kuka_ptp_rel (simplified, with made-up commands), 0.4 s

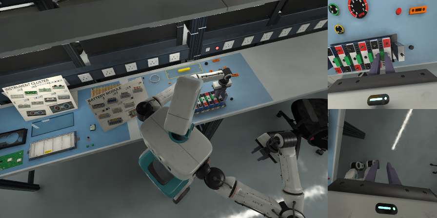R joints 102 75 -70 121 -70 115 66, 331 -337 1063, 1 0 -100, -25 -97 0, 33. L joints 84 2 -83 32 81 -88 92, 629 99 858, 0 0 -100, 88 -48 0, 14. Torso joints 335. Base. Camera -169 -176 2004, 32 37 -87, 72 -69 -3

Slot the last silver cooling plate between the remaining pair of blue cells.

L: GRIP(29.4)
